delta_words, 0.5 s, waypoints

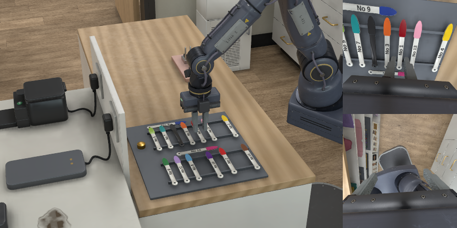R 533 719 1986, 0 100 0, 86 0 51, 110. L 64 950 1457, 0 100 0, 97 0 26, 18. Base. Camera 1000, -1 53 85, 100 2 0

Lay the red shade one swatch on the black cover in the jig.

R right 0 L right 1 down 22 away 2 B500500500
